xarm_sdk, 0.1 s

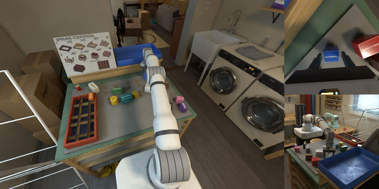R 816 -177 69, 6 -4 -100, -63 -78 -1, 65. Base. Camera 0 126 715, 65 -20 -73, -30 -95 0
arm.set_servo_cartesian([816.0, -177.4, 68.6, -179.5, -4.4, -39.0])
arm.set_gripper_position(499)
base.move(0.0, 0.0, 0.0)

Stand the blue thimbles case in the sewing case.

arm.set_servo_cartesian([816.4, -177.4, 68.0, -179.5, -4.4, -39.0])
arm.set_gripper_position(368)
base.move(0.2, 0.0, 0.0)
